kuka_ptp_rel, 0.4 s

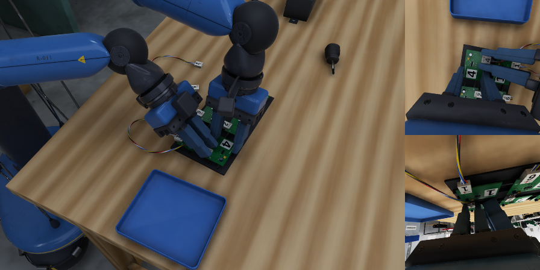R joints -34 21 73 -28 -58 41, 634 56 30, 70 0 -71, -1 100 -1, 14. L joints -6 41 48 15 -88 96, 658 95 23, 0 -26 -97, -100 0 0, 39. Torso joints 668. Camera 808 -234 506, -32 52 -79, 85 52 -1

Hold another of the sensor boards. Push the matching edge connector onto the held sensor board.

R: PTP_REL {A1 0.10, A2 -0.04, A3 -0.11, A4 0.28, A5 0.35, A6 -0.52}
R: GRIP(29.1)
L: PTP_REL {A1 0.00, A2 0.02, A3 -0.42, A4 -0.01, A5 0.34, A6 -0.08}
L: GRIP(49.9)
